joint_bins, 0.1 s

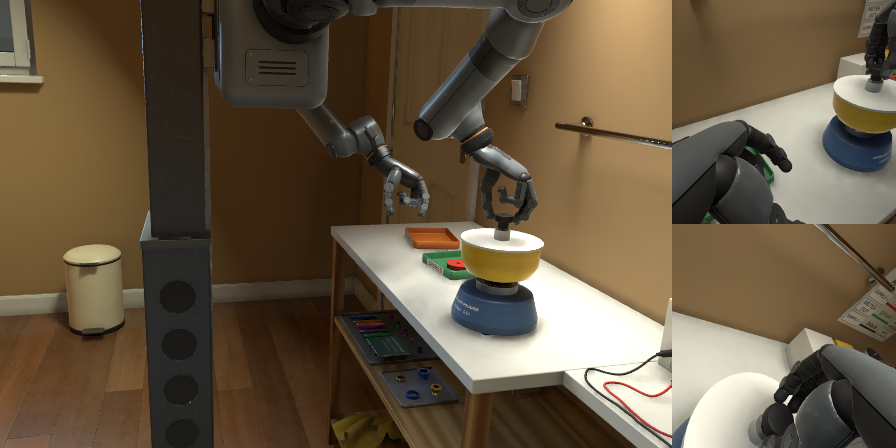R joints 88 42 -114 120 44 -80 144, 495 -65 982, 0 0 -100, 85 -53 0, 33, tips 17 22 124, 26 72 125, 6 72 125, -13 40 66. L joints 4 84 -59 124 16 -9 85, 391 195 927, -15 -52 -84, -98 17 7, 33, tips 17 -12 124, 27 -81 125, 6 -44 75, -13 -40 67. Torso joints 802. Base. Camera -82 -1092 1248, 23 94 -25, 97 -22 3

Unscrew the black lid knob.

128 129 127 129 125 131 125 65 128 129 128 128 127 128 128 127 128 128 128 128 128 128 128 128 128 128 128 88 128 128 128 128 128 128 128 128 128 128 128 128 128 128 128 128
